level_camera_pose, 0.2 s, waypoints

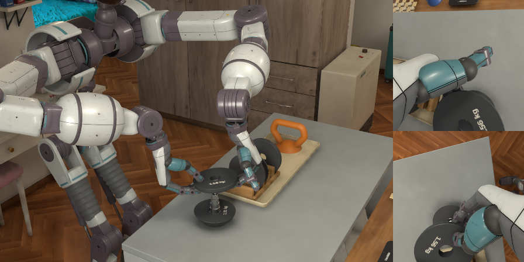R -27 855 1374, 86 48 16, -47 88 -9, 11, tips 20 47 151, 34 78 156, 6 79 158. L 79 867 1390, -50 86 -9, -85 -50 -17, 0, tips 123 -79 91, 32 -62 151, 7 -62 148. Base. Camera 1004, -1 45 89, 100 3 0
R493714594586548516453588491011t500500500i500500500m500500500 L520717597450586491415450483000t500500500i500500500m500500500 B500500500

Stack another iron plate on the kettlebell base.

R493714594585550516450586490000t508523492i496477492m500475487 L519716598451586491415450483001i498500500m501500500
